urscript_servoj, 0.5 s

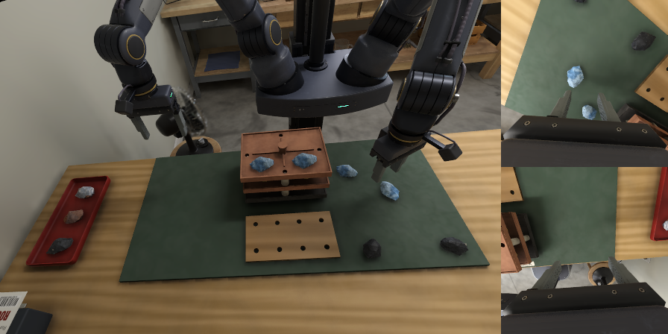R joints 26 14 -5 93 -18 63 -25, 391 -463 197, 0 0 -100, 0 -100 0, 90. L joints -24 45 -10 92 -16 50 54, 493 83 98, 0 0 -100, 45 -89 0, 50. Torso joints 534. Base. Camera 875 -195 615, -64 -8 -77, 0 99 -11
servoj([0.4541, 0.2443, -0.0906, 1.6269, -0.3098, 1.1009, -0.4283]) # right
rq_move(46) # right
servoj([-0.4125, 0.7837, -0.1742, 1.6127, -0.2766, 0.8699, 0.9410]) # left
rq_move(140) # left
set_torso([0.534])
set_base([0.000, 0.000, 0.0000])

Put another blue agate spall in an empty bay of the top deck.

servoj([0.4540, 0.2436, -0.0907, 1.6277, -0.3104, 1.1005, -0.4280]) # right
servoj([-0.2892, 0.8137, -0.1286, 1.6322, -0.3445, 0.8030, 0.6655]) # left
rq_move(117) # left
set_base([0.000, 0.000, 0.0004])
